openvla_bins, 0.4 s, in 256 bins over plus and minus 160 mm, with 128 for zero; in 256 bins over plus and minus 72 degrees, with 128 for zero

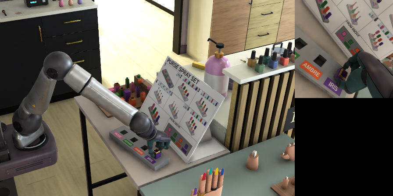R 38 224 1550, 0 87 49, 68 -36 63, 14, tips 17 26 124, 16 66 126, 6 45 62, -10 43 56, -22 42 51. Base. Camera 1033, 1 -86 -51

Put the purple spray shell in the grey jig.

124 96 127 128 128 128 66 127 123 128 127 134 128 128 128 134 128 126 132 128 127 131 128 128 128
